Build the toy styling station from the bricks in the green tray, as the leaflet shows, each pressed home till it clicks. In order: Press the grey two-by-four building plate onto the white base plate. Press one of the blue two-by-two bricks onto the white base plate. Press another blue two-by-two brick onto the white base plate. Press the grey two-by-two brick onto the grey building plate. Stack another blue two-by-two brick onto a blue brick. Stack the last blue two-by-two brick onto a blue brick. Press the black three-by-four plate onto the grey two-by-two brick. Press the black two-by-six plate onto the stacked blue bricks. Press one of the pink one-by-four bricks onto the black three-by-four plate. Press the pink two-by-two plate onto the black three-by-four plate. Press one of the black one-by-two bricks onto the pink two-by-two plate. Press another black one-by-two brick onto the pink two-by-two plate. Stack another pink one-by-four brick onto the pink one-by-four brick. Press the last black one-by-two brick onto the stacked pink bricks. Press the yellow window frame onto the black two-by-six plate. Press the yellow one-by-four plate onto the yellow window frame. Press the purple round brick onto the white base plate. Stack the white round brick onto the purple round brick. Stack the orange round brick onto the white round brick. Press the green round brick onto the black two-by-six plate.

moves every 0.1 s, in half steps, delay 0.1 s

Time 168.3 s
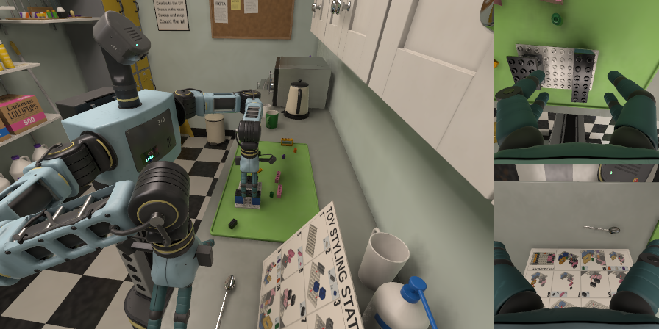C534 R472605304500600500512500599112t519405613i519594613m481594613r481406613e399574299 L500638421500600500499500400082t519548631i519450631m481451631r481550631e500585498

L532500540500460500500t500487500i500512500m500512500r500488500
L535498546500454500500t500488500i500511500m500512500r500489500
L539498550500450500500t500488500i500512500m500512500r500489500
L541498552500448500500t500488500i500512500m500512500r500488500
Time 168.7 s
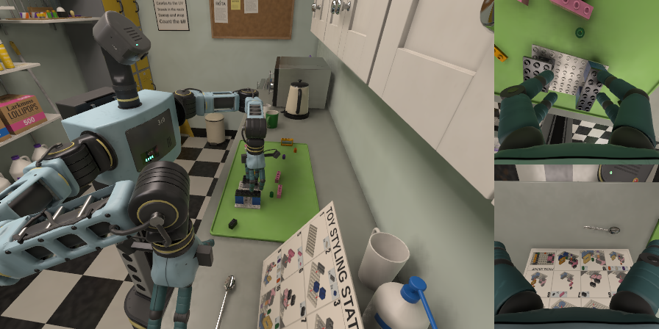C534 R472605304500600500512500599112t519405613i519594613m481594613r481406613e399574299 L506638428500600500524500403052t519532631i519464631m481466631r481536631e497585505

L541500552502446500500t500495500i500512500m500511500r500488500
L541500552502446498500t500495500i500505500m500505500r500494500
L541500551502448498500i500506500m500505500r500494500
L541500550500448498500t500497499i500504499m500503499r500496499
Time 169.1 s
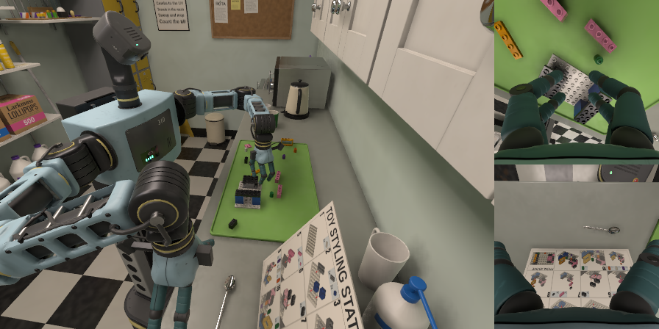C534 R472605304500600500512500599112t519405613i519594613m481594613r481406613e399574299 L513638436499600500550500413034t519524631i519475631m481476631r481526631e494585510

L541500552500448500500t500494498i500510497m500509497r500491497
L541500552500446500500t500499500i500502500m500501500r500498500
L541500552500446500500t500501501
L539502550500448500500e487492519
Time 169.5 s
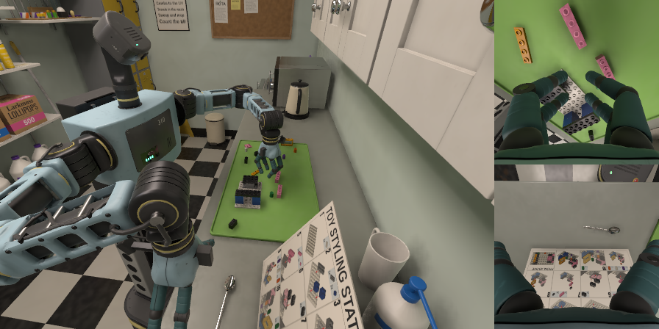C534 R472605304500600500512500599112t519405613i519594613m481594613r481406613e399574299 L521639445499600500577500436023t519520630i519481630m481481630r481520630e490585516

L539506548500450500500
L535510544500456498500
L530514540502460498500
L524518533502468498500
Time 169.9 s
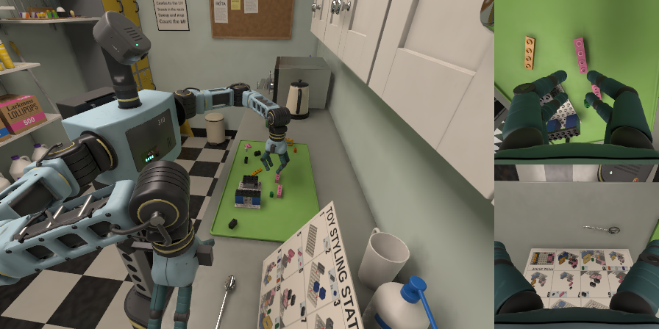C534 R472605304500600500512500599112t519405613i519594613m481594613r481406613e399574299 L528640453500600499592500460027t519521631i519479631m481479631r481522631e488584520

L519522525500476500500
L511522517500484500500
L506520508
L502514504
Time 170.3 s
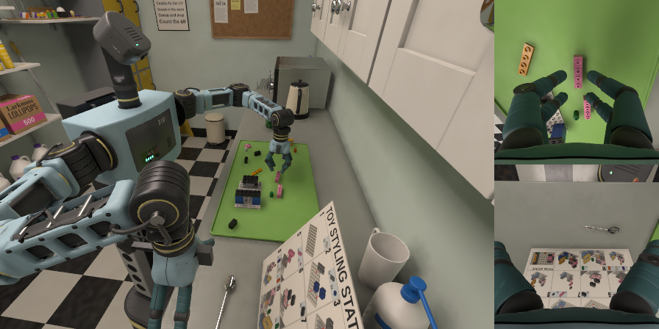C534 R472605304500600500512500599112t519405613i519594613m481594613r481406613e399574299 L531643457499600500596501473027t519521631i519479631m481479631r481522631e487585520

L500508502500498500500
hold
hold
hold
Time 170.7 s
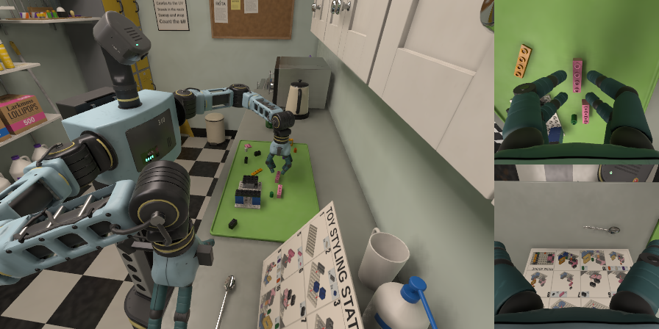C534 R472605304500600500512500599112t519405613i519594613m481594613r481406613e399574299 L531645458499600500597501475027t519521631i519479631m481479631r481522631e487586520

hold
L498498500
L498498498
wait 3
L498506502500500498500
L498516502
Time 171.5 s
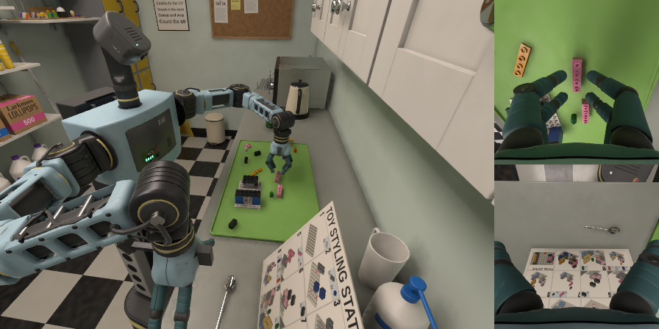C534 R472605304500600500512500599112t519405613i519594613m481594613r481406613e399574299 L531645457499600500597501475027t519521631i519479631m481479631r481522631e488586520

L498530502
L500538502
L500538502
L498532502
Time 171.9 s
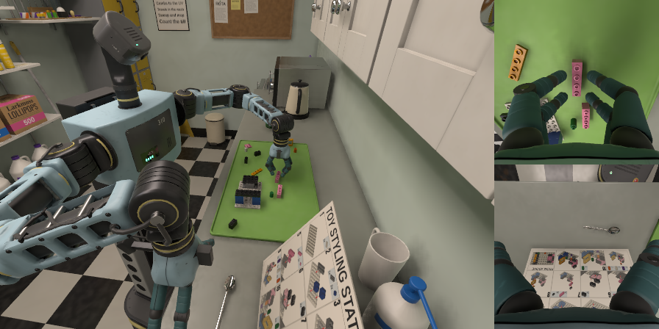C534 R472605304500600500512500599112t519405613i519594613m481594613r481406613e399574299 L531650457500600500597500475027t519522631i519479631m481479631r481522631e488587520

L498518502
hold
hold
hold
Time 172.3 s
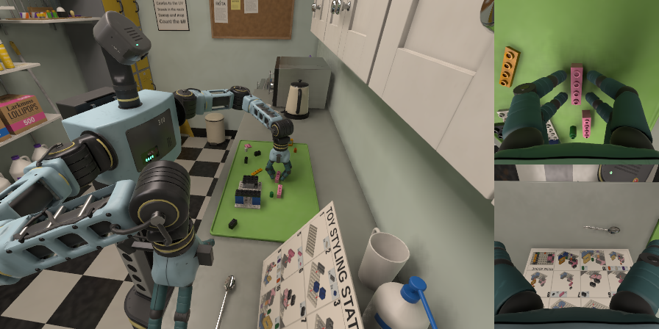C534 R472605304500600500512500599112t519405613i519594613m481594613r481406613e399574299 L531653457500600500597500475027t519521631i519479631m481479631r481522631e488588520

Lt500495500i500505500m500505500r500494500
hold
Lt500494500i500505500m500505500
Lt500494500i500506500m500505500r500494500
Lt500494500i500505500m500505500r500494500
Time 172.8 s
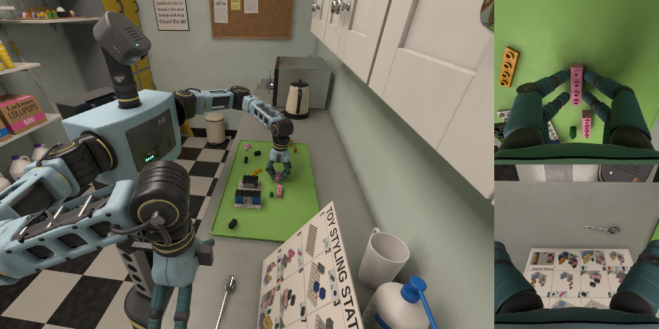C534 R472605304500600500512500599112t519405613i519594613m481594613r481406613e399574299 L531653457500600500597500475018t519517631i519483631m481483631r481517631e488588520

Lt500494500i500506500m500505500r500494500
Lt500496498i500506498m500505498r500494498
Lt500488494i500519491m500518492r500482491
Lt500481489i500530482m500529483r500471483
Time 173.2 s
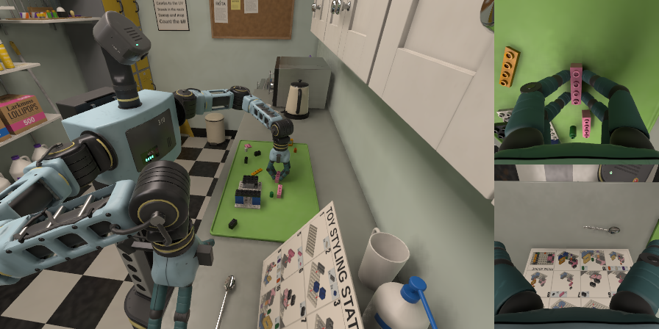C534 R472605304500600500512500599112t519405613i519594613m481594613r481406613e399574299 L532653457500600500597500475012t519513632i519485632m481485632r481514632e488588520

Lt500478488i500533479m500532480r500469480
L498490500500502500500t500479489i500532480m500532481r500470481
L496474500
L488452497500514500500m500531482
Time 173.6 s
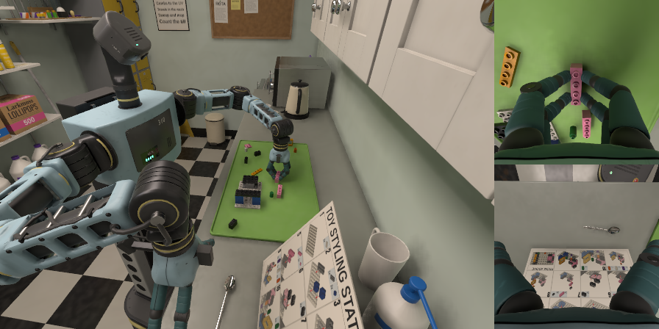C534 R472605304500600500512500599112t519405613i519594613m481594613r481406613e399574299 L531653457500600500597500475009t519512630i519487631m481487631r481512631e488588520

L474432494500532500500
L457426489500556500500
L439434482500578500500
L427450480500594500500
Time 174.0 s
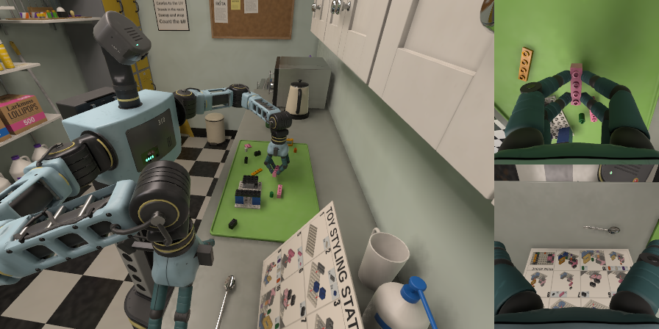C534 R472605304500600500512500599112t519405613i519594613m481594613r481406613e399574299 L527642456501600500589499455009t519512630i519487631m481486631r481512631e486585522

L421468477500602502500
L419480477500606502500e496490506
L419490477500608502500e498492502
L421498477500604502500e500494500
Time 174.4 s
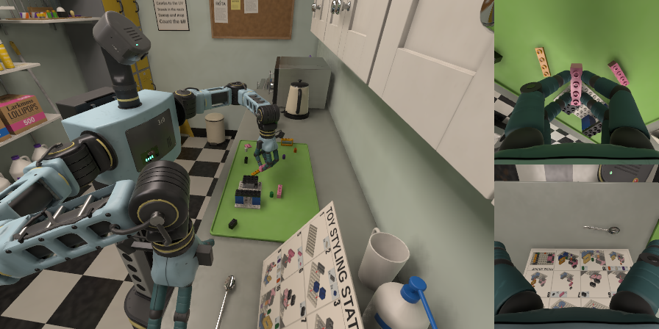C534 R472605304500600500512500599112t519405613i519594613m481594613r481406613e399574299 L516637453501600500556499417009t519512630i519487631m481486631r481512631e485584523

L425504480500596502500
L439516484500576502500
L459528490500552502500
L478530495500528502500
